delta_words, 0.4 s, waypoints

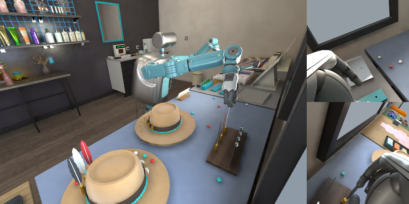R 319 288 518, 18 97 -14, -66 2 -75, 8, tips 18 31 106, 18 63 108, 6 43 74. L 571 258 1286, -29 91 -31, -72 0 69, 21, tips 15 -22 124, 15 -71 126, 6 -44 74. Base. Camera 1320, -3 44 90, 100 6 0

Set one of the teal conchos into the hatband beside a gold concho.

R left 2 up 1 tipaway 0 open 1t500500500i500500500m500500500 L up 1 tipaway 0 close 1t500500500i500500500m500500499 B554555500
